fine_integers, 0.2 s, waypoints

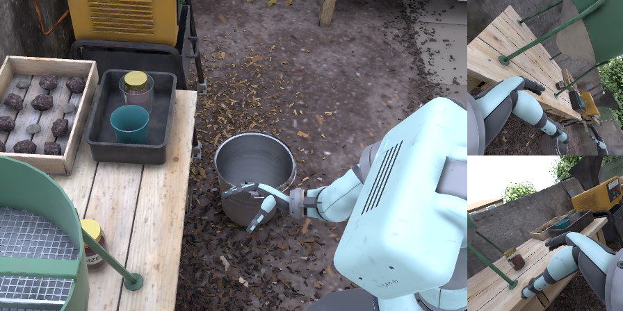R 322 -375 139, 81 51 -28, 55 -83 6, 81, tips 13 -10 103, 18 89 104, 3 90 105. L 348 99 154, -5 -99 10, -90 9 43, 81, tips 13 10 103, 18 -89 104, 3 -89 105. Camera 367 285 1093, -2 -65 -76, -100 -3 6
32186,-37546,13932,-21866,-7086,-16766,8060,1261,-1034,10330,1782,8898,10428,339,8963,10528,34818,9865,15376,12708,-8485,8721,8060,1269,1025,10334,1784,-8897,10429,340,-8945,10527

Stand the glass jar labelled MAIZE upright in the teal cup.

35203,-38471,14932,-21950,-8827,-15277,8060,1258,-1031,10331,1784,8896,10429,337,8960,10529,34792,9885,15255,12671,-8498,8747,8060,1268,1025,10334,1784,-8896,10429,340,-8945,10527
